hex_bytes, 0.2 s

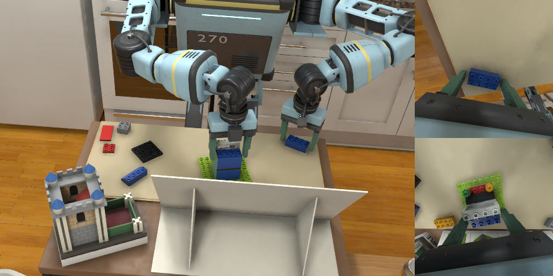R 99 857 937, 0 100 0, 98 0 18, 74. L 306 926 1073, 1 100 0, -88 1 47, 78. Base. Camera 956, 3 65 76, 100 -5 0

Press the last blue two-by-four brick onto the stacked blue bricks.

80080080080080080052D804801821800800800A83800800800
